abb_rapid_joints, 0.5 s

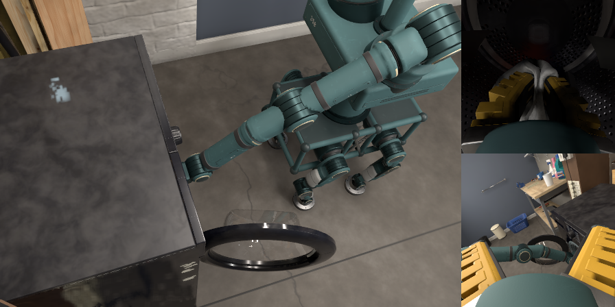R joints 20 11 -1 113 69 81 66, 493 -201 1140, 28 96 -7, 92 -29 -25, 87. L joints 11 114 -8 25 -9 -34 -7, 804 155 542, 96 -2 -27, -2 -100 0, 9. Torso joints 24. Camera 794 691 1714, -22 -43 -87, -95 31 8
T_ROB_R: MoveAbsJ [20.3,10.8,-1.4,112.5,68.6,80.7,66.3], vmax, fine, tool0;
T_ROB_R: g_MoveTo 87.0;
T_ROB_L: MoveAbsJ [10.9,113.7,-7.5,24.8,-8.9,-34.4,-7.5], vmax, fine, tool0;
T_ROB_L: g_MoveTo 8.5;
Set_torso [23.7];

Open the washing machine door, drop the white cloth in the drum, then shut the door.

T_ROB_L: MoveAbsJ [10.8,113.1,-7.7,25.4,-9.0,-33.0,-7.5], vmax, fine, tool0;
T_ROB_L: g_MoveTo 46.6;
